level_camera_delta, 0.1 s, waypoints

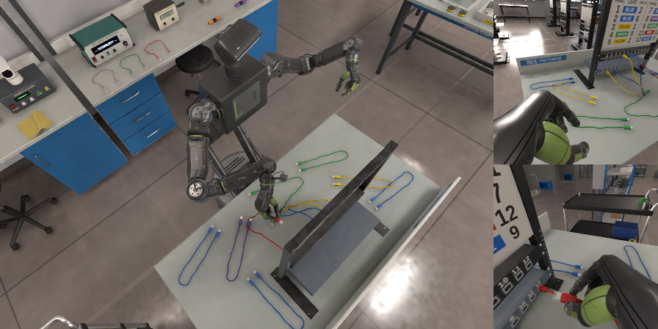R 53 1103 374, 46 78 -43, -68 0 -73, 2, tips 15 34 125, 16 59 127, 7 44 70, -10 41 62, -22 39 57. L 407 1035 989, -53 77 -36, -56 0 83, 14, tips 15 -27 124, 15 -67 126, 6 -43 74, -10 -41 66, -22 -40 59. Base. Camera 1322, -5 87 49, 100 6 0

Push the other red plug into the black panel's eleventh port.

R530510440500502500498t500507498i501493498m500500501l500500500 L500499500500500500499t500500500i500500500m500500499r500500499l500500499 B500500500
